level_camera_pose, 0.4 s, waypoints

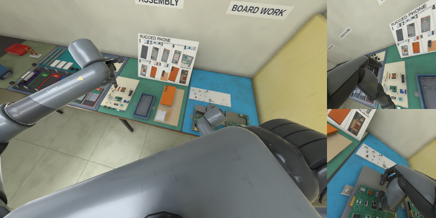R 274 638 302, 1 100 1, 51 -1 86, 6, tips 17 31 107, 25 62 109, 6 43 75, -13 40 67. L -253 408 409, 0 100 0, 34 0 -94, 96, tips 17 13 122, 29 -106 123, 6 -107 125, -18 -107 121. Base. Camera 677, 0 88 48, 100 0 0
R569659325501600501551499586006t500500500i500500500m500500500r500500500 L437602352500600500534500406096t500500500i500500500m500500500r500500500 B500500500

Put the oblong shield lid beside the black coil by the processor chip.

R577659341501600500585499553006
